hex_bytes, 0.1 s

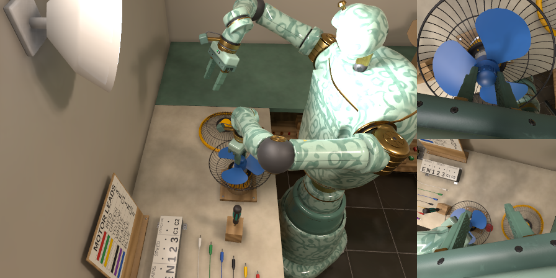R -1 689 866, -38 91 -18, -42 0 91, 60. L 103 972 761, -1 100 1, 61 0 79, 30. Base. Camera 1964, -1 75 66, 100 2 0

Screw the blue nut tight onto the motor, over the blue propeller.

8008008008008008007478057FD8017FD8028B6FFF800800800
